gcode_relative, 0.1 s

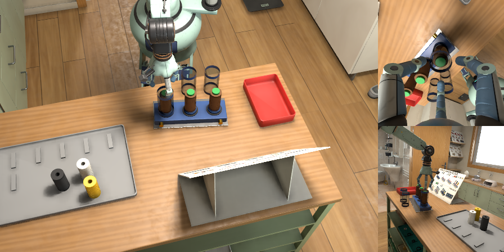R 491 84 185, 0 0 -100, -92 -40 0, 66, tips 0 -41 146, 36 20 146, -35 20 146. Base. Camera 1392 249 1276, -56 -5 -83, -10 99 1

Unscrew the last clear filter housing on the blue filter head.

G91 G1 X0.7 Y0.3 Z-2.5 A0.0 B-0.2 C-0.6 S66.4
